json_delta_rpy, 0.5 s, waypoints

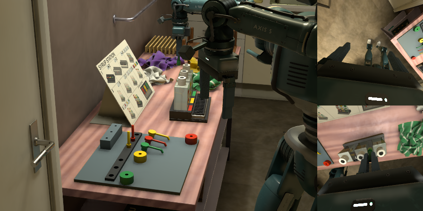R 137 -791 241, 1 0 -100, -48 -88 -1, 8. L 436 202 438, 0 0 -100, 0 -100 0, 110. Base. Camera 909 1178 884, -30 -87 -39, -95 33 0

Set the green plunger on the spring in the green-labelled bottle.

{"right": {"position": {"x": -44.2, "y": -17.5, "z": 7.5}, "rotation": {"roll": -0.1, "pitch": 0.2, "yaw": -0.1}, "grip": 0.05}, "left": {"position": {"x": 0.1, "y": 0.1, "z": -0.2}}}
